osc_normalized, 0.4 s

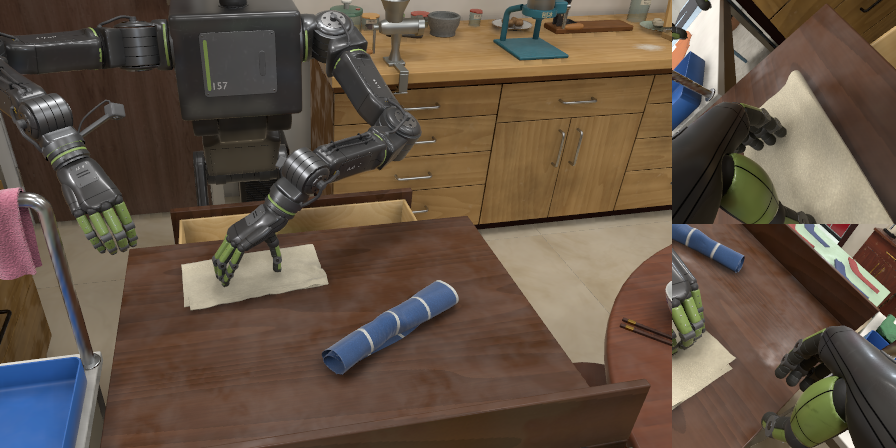R 543 -236 926, 0 18 -98, 90 43 8, 36, tips 15 21 124, 21 72 125, 4 72 126, -13 73 122, -27 75 109. L 523 -28 809, 6 -1 -100, -8 100 -2, 84, tips 15 3 124, 21 -96 125, 4 -96 126, -13 -97 122, -28 -97 106. Base. Camera 1435 -62 1496, -82 18 -54, 20 98 1

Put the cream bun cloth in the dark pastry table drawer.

[0.000, 0.000, 0.000, 0.000, 0.000, 0.000, 0.25, 0.000, 0.000, 0.000, 0.000, 0.000, 0.000, 0.000, 0.000, 0.000, 0.000, 0.000, 0.000, 0.000, 0.000, 0.000, 0.002, -0.002, -0.035, 0.000, 0.000, 0.000, -0.74, 0.000, 0.000, 0.000, 0.000, 0.000, 0.000, 0.000, 0.000, 0.000, 0.000, 0.000, 0.000, 0.000, 0.000, 0.000, 0.000, 0.000, 0.000]
